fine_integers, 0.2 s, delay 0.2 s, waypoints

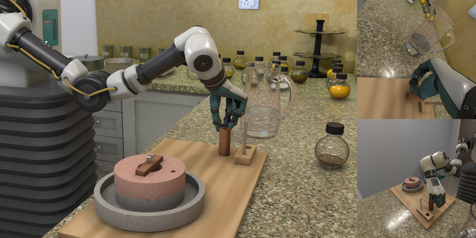R 635 -117 79, 0 0 -100, 56 83 0, 16, tips 15 30 124, 24 61 125, 6 60 125, -10 40 60, -21 40 55. Base. Camera 750 -1111 404, -22 93 -30, 97 24 1
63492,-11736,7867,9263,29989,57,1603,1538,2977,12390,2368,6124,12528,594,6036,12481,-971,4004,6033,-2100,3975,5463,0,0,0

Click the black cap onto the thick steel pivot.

62103,-16049,16874,10749,29537,62,187,1540,4277,12092,2265,5546,12350,569,5446,12222,-974,4058,5777,-2114,4080,5199,-4,37,6
